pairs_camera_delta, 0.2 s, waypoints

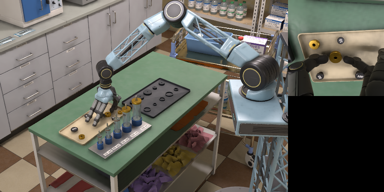R -202 99 2252, 0 85 53, -66 40 -64, 41, tips 0 -34 158, 30 124 157, 0 31 160, -30 121 160. Camera 1300, 0 -85 -53

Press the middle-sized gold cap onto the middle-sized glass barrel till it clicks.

rotation rx=+0.1 ry=+0.2 rz=+0.0 grip=-8 thumb thumb_x=+0 thumb_y=+5 thumb_z=+0 index index_x=+0 index_y=+0 index_z=+0 middle middle_x=+0 middle_y=-5 middle_z=+0 ring ring_x=+0 ring_y=+3 ring_z=-4
